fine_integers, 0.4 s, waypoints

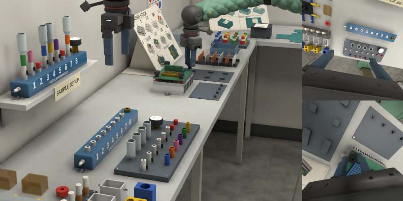R 682 -264 93, 0 0 -100, -70 72 0, 34. L 693 556 329, 0 0 -100, 0 -100 0, 110. Base. Camera 195 1803 678, 29 -90 -34, -95 -31 0
68155,-26435,9302,11821,-29092,67,3374,69270,55596,32856,31402,0,-15,11000,0,0,0

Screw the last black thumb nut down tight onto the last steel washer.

68130,-26501,9234,23062,-21309,77,3374,69310,55611,32843,31407,-1,-13,11000,31,33,1
